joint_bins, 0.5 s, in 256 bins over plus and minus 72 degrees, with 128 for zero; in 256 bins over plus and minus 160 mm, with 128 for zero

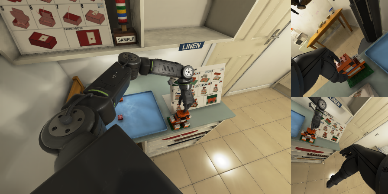R joints 5 98 27 142 100 -71 35, 349 -241 366, 1 0 -100, 92 39 1, 81, tips 13 -10 103, 18 89 104, 3 90 105, -11 90 102, -24 88 86. L joints 87 35 -102 77 130 -75 -93, 499 122 140, -1 -2 -100, 56 83 -2, 27, tips 12 -12 105, 12 -67 105, 6 -37 62, -9 -34 55, -18 -33 50. Torso joints 705. Base. Head 43 49. Camera 106 52 613, 48 45 -75, 68 -73 0

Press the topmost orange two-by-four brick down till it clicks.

128 128 128 128 128 128 128 255 128 128 128 128 128 128 128 128 128 128 128 128 128 128 128 127 128 128 127 128 128 128 86 128 128 128 128 127 129 128 128 128 128 128 128 128 128 128 128 128 128 128 128 128
